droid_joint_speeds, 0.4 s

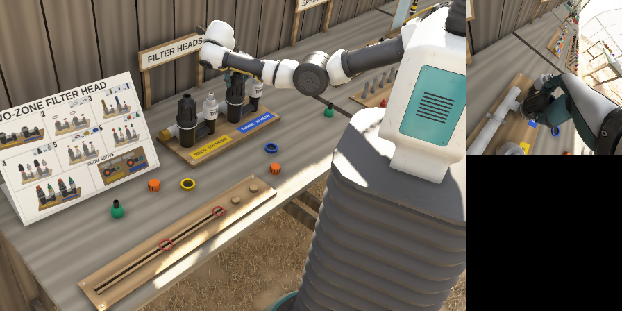R joints 50 -3 41 -37 -103 108, 573 -303 174, 1 0 -100, -33 -94 -1, 46, tips 16 16 124, 25 75 125, 7 78 125, -10 42 56, -22 42 51. Torso joints 460. Base. Camera 28 920 987, 30 -70 -65, -89 -45 6

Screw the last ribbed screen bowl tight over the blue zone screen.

[0.29, 0.02, -0.54, 0.18, -0.04, 0.55, 0.68, 0.000, 0.000, 0.000, 0.000, 0.000, 0.000, 0.000, 0.000, 0.000, 0.000, 0.000, 0.000, 0.000, 0.000, 0.000, 0.000, 0.000, -0.001, -0.001]
